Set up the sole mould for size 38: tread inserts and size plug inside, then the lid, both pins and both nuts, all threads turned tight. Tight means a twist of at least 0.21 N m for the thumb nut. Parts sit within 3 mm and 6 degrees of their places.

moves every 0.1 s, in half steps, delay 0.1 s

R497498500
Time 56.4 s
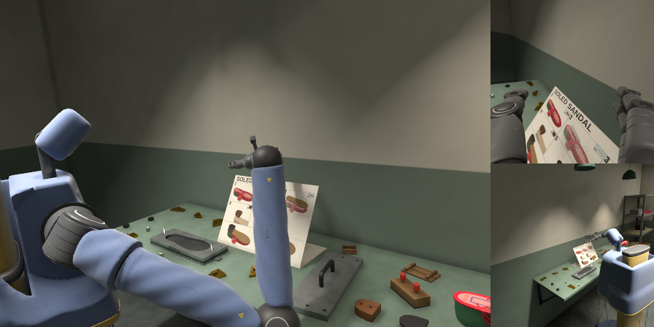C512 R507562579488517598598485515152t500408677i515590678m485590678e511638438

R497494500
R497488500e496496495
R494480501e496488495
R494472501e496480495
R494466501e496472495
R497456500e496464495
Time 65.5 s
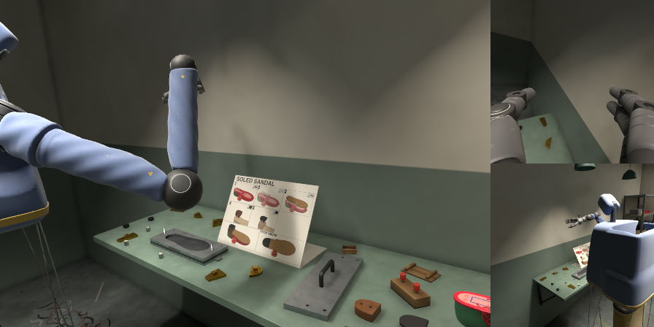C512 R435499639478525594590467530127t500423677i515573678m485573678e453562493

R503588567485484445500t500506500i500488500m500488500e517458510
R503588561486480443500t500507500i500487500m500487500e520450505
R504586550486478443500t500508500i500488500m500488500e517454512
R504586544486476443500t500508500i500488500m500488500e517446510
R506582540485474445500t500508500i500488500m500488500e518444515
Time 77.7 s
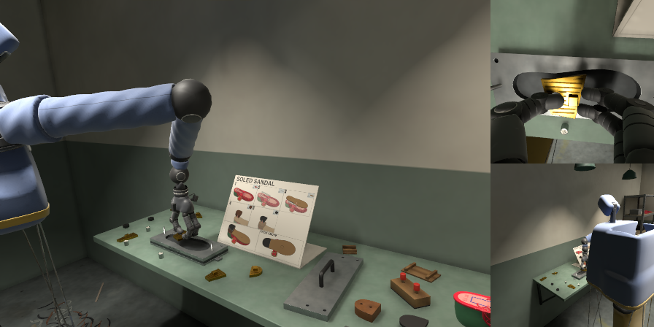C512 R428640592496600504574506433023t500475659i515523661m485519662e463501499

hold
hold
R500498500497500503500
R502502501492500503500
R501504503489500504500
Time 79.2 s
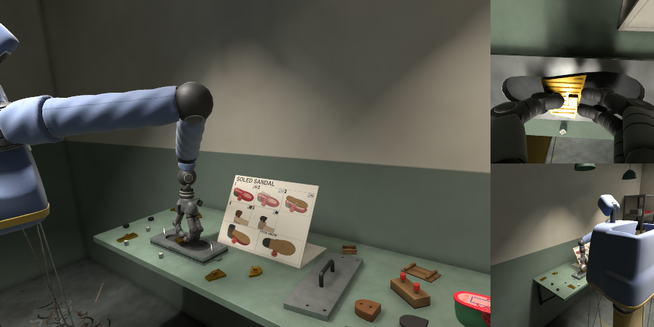C512 R430644592489599492573503432023t500475659i515523662m485519662e463503509

R498498504
R499498502503500499500
R497500501
R497502501504500495500
R497504501505500494500
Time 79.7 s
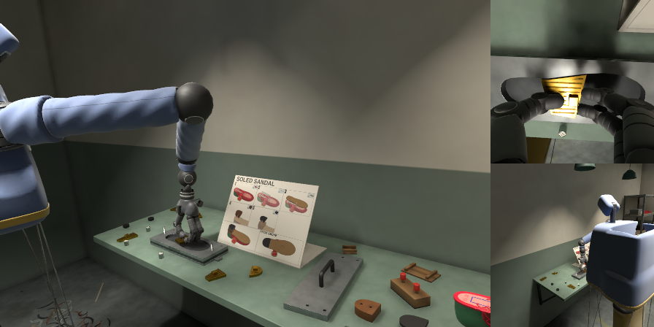C512 R430645592489599493574503432023t500476659i515523662m485519662e463503509

R496504500507500494500
R496504500507500494500
R496504498506500496500
R496502498503502497500
hold
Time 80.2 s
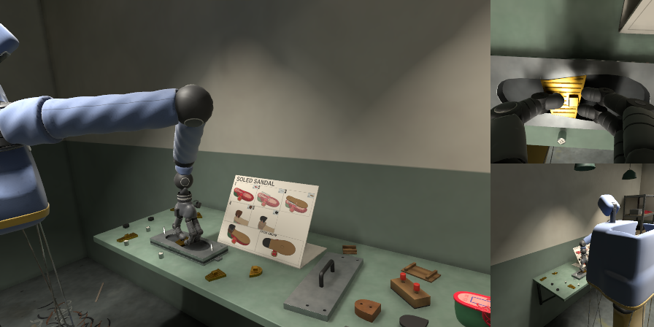C512 R430647592494600498574503433023t500476659i515523661m485519662e464505505

hold
Rt500511494i500492496m500492496
Rt500504498i500497499m500497499
Rt500499500i500501500m500501500
Rt500498500i500503500m500503500
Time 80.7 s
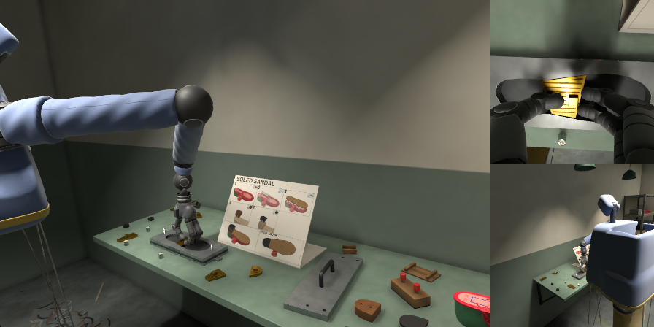C512 R430647592495600499573503432024t500475659i515523661m485519662e464505506

Rt500496499i500504500m500504500
Rt500496500i500505500m500506500
Rt500498500i500501500m500506499
R497494501t500502500i500498499m500502499
R497476501m500500499
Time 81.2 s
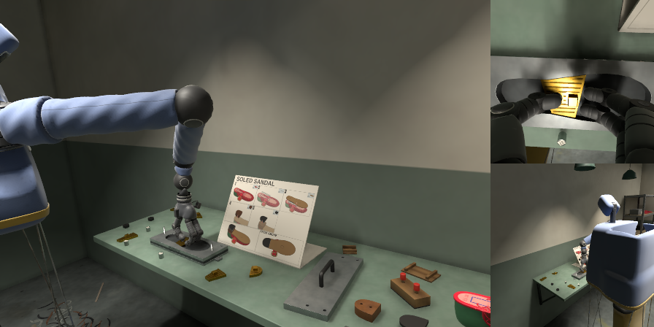C512 R430647592494600499573503432033t500471659i515527661m485526661e464505505

R491454500501498498500m500499499
R466444507504500495500e499472493
R436446515509500491500e499474508
R408456524516500485500e498486523
R390468529519506482500e499500541
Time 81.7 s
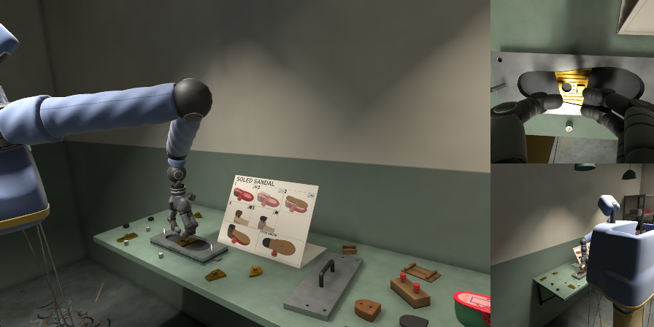C512 R421636594499600504574503433029t500474659i515525660m485525660e463499507

R387480528518526489500e498508558
R395486527517546497500
R411492523514558504500
R421498519509564509500
R430496519508566512500
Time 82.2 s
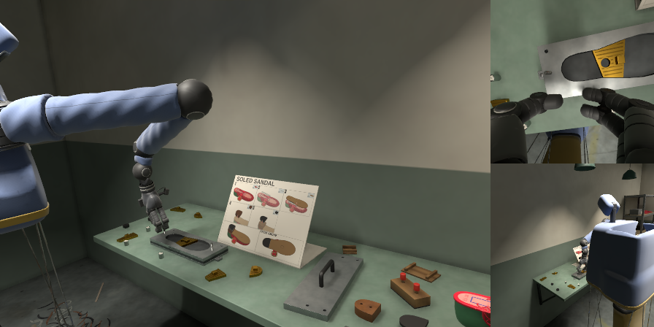C512 R396632601509598516548510413029t500474659i515525660m485525660e462502525

R433500518505566513500e489512559
R435500519501566513500
R436500520496564514500
R436504520493564515500
R436506520492562514500
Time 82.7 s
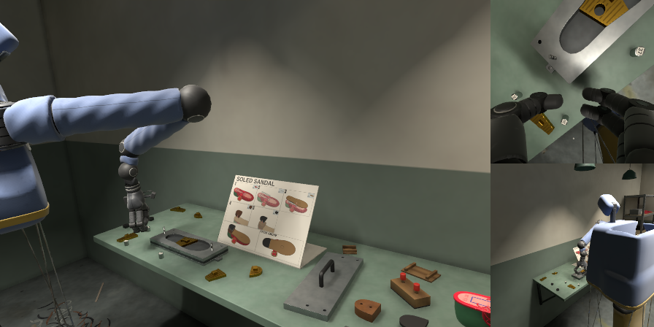C512 R379633606506599513490513401029t500474659i515525660m485525660e457505545

R437508518489558510500
R439510519488554508500
R440516517489548506500
R442522516491540505500e473522560
R454528514495526502500
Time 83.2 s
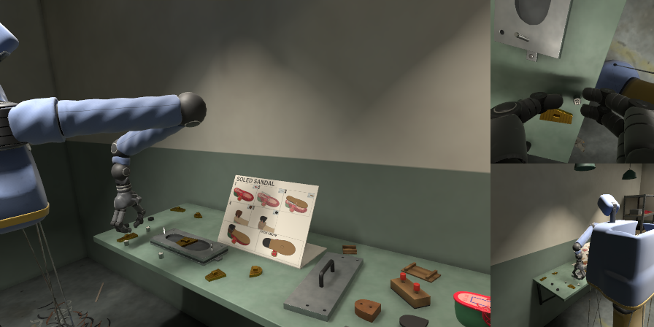C512 R364637610501600502444502417029t500474659i515525660m485525660e450511564

R465534509497512501500
R481534503
R493526501
R498514499
hold
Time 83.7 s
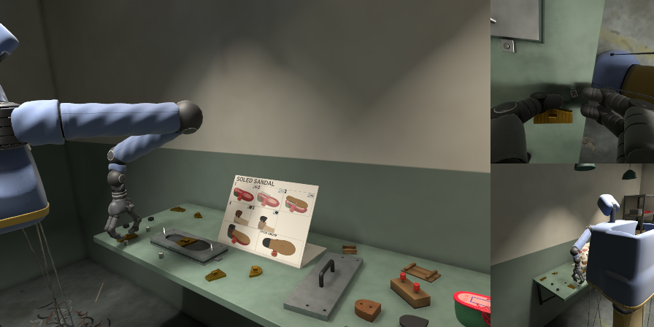C512 R358645612500600500437500422029t500474659i515525660m485525660e447518569

R497498501
hold
hold
hold
R498506499
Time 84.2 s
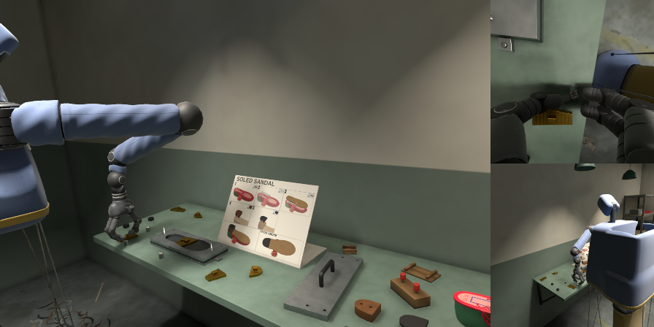C512 R358645612500600500437500422029t500474659i515525660m485525660e447518569

R498516499
R496522498
R497524501
R496520500
R496514498
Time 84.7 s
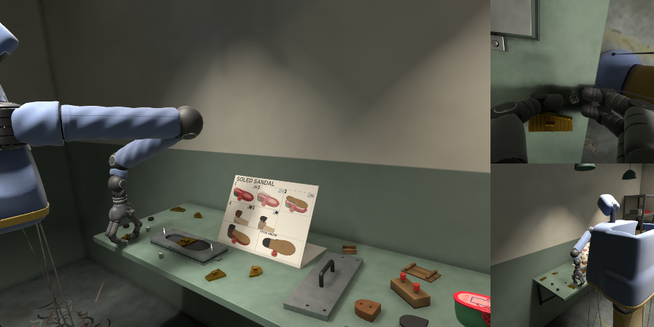C512 R358650612500600500437500422029t500474659i515525660m485525660e447522569

R498506499
hold
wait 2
Rt500504500i500495500m500495500
hold
Ri500495500m500495500
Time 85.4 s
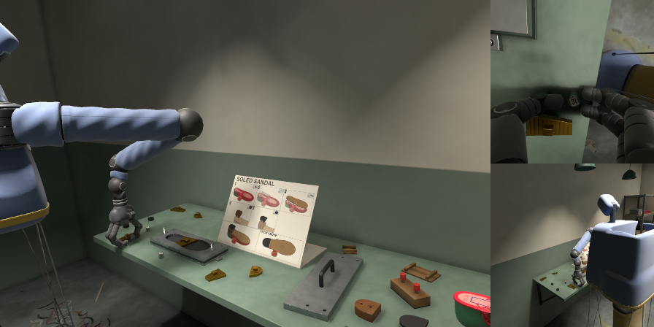C512 R358651611500600500437500422025t500476659i515523660m485523660e447523568

Rt500503500i500495500m500495500
Rt500503500i500495500m500495500
Rt500503500i500495500m500495500
Rt500504500i500495500m500495500
Rt500504500i500494500m500495500
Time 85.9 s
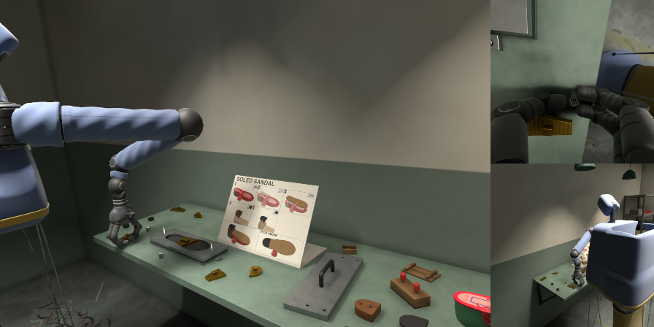C512 R358651611500600500437500422013t500480659i515516660m485516660e447523568

Rt500504500i500494500m500495500
Rt500500499i500499499m500499499
Rt500502498i500498498m500498498
hold
R497494501t500504498i500497498m500497499
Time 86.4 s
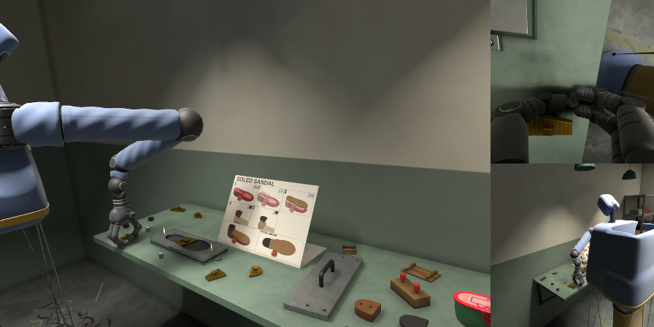C512 R358651611500600500437500422009t500482659i515513660m485513660e447523568

R496486500
R496476500
R498472499
R498470499
R497472501
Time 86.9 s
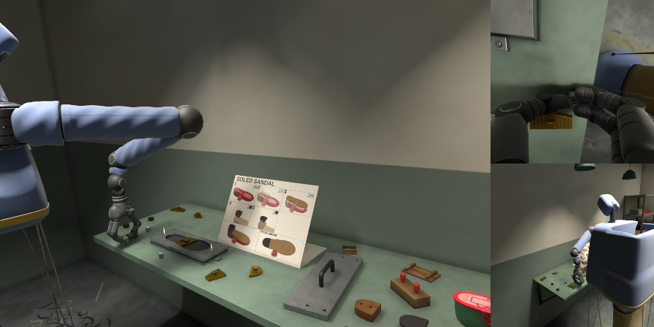C512 R358646611500600500437500422008t500482658i515513660m485513660e447519568

R497478501
hold
hold
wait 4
R497500501
Re503494497
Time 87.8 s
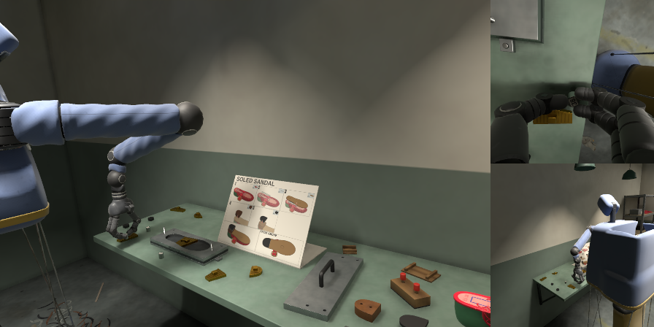C512 R358644611500600500437500422008t500482658i515513660m485513660e447518568

hold
hold
R505476498500502500500
R518456495500504500500
R542446490502508501500
